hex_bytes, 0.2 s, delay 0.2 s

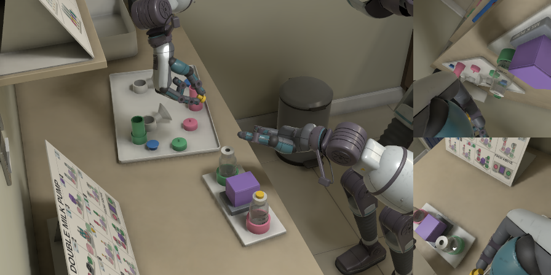R -43 1000 1395, 74 67 1, -54 61 -58, 0, tips 21 42 153, 24 70 155, 9 55 79. L 89 1016 1241, -98 -20 0, 12 -57 -82, 15, tips 21 -33 153, 23 -83 155, 9 -54 92. Base. Camera 1213, -1 64 77, 100 1 0

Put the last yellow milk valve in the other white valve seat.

A238AE7EA8CF8937CDFFF8008008008008008008008008007B27D78BC7457578DADED800800800800800800800800800800800800
